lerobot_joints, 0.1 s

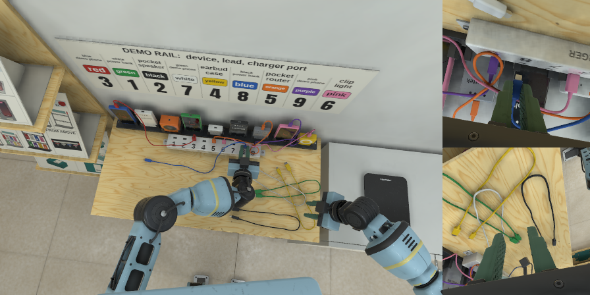R joints 110 67 -97 111 103 -63 -40, 461 -270 129, 8 42 -90, -98 18 0, 30. L joints 108 -4 -125 71 22 -63 -63, 670 -33 75, 91 0 -42, 1 100 1, 11. Torso joints 449. Base. Camera 339 19 1123, 30 3 -95, 11 -99 0
{"right_j1.pos": 109.9, "right_j2.pos": 67.3, "right_j3.pos": -96.6, "right_j4.pos": 111.1, "right_j5.pos": 102.9, "right_j6.pos": -62.7, "right_j7.pos": -40.3, "right_grip.pos": 28, "left_j1.pos": 108.3, "left_j2.pos": -3.8, "left_j3.pos": -125.1, "left_j4.pos": 71.4, "left_j5.pos": 21.7, "left_j6.pos": -63.2, "left_j7.pos": -63.3, "left_grip.pos": 10, "t1.pos": 449.0, "forward.pos": 0.0, "left.pos": 0.0, "turn_left.pos": 0.0}

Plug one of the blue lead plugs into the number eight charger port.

{"right_j1.pos": 109.9, "right_j2.pos": 67.4, "right_j3.pos": -96.6, "right_j4.pos": 111.1, "right_j5.pos": 102.9, "right_j6.pos": -62.8, "right_j7.pos": -40.3, "right_grip.pos": 28, "left_j1.pos": 106.4, "left_j2.pos": -4.4, "left_j3.pos": -125.4, "left_j4.pos": 66.8, "left_j5.pos": 20.3, "left_j6.pos": -60.2, "left_j7.pos": -63.2, "left_grip.pos": 0, "t1.pos": 449.0, "forward.pos": 0.0, "left.pos": 0.2, "turn_left.pos": 0.0}
